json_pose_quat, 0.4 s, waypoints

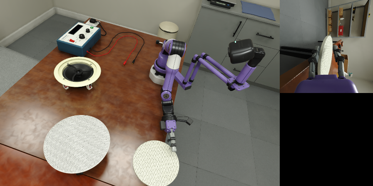R 225 427 33, 36 87 -33, 21 27 94, 38. Camera 605 637 757, -41 -55 -73, -87 47 13
{"arm": {"position": [0.225, 0.427, 0.033], "rotation": [0.085, 0.196, 0.793, 0.571], "gripper": 0.038}}

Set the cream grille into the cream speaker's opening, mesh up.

{"arm": {"position": [0.228, 0.424, 0.055], "rotation": [0.061, 0.218, 0.733, 0.642], "gripper": 0.022}}
